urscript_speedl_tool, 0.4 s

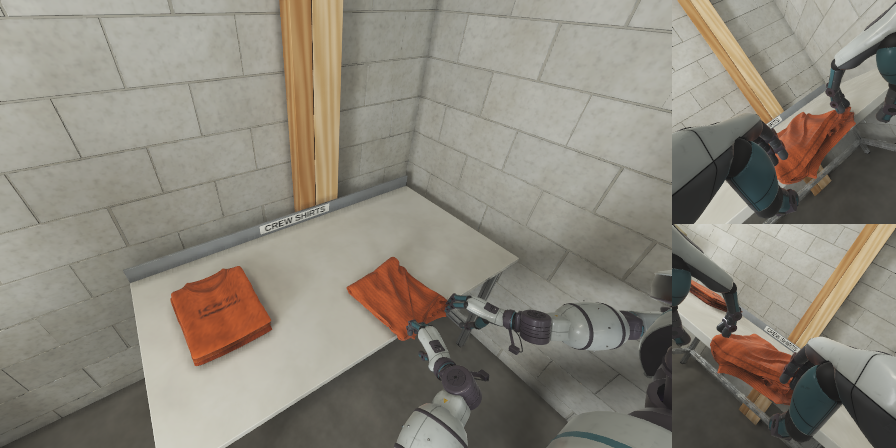R 467 958 691, -38 86 35, -64 -51 57, 53, tips 22 21 154, 30 94 155, 6 95 155. L 303 958 584, -16 86 48, 26 51 -82, 52, tips 21 -22 153, 30 -94 155, 6 -94 154. Base. Camera 1004, 1 61 79, 100 -2 0

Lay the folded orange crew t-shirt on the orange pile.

speedl(in_tool([-0.016, 0.007, 0.015, -0.30, -0.09, 0.03]), a=5) # right
rq_move(129) # right
set_thumb([-0.001, -0.003, 0.000]) # right
set_index([0.000, 0.006, 0.000]) # right
set_middle([0.000, 0.006, 0.000]) # right
speedl(in_tool([0.004, -0.005, 0.020, 0.30, -0.09, -0.05]), a=5) # left
rq_move(136) # left
set_thumb([0.000, 0.004, 0.000]) # left
set_index([0.000, -0.005, 0.000]) # left
set_middle([0.000, -0.004, 0.000]) # left
set_base([0.000, 0.000, 0.000])
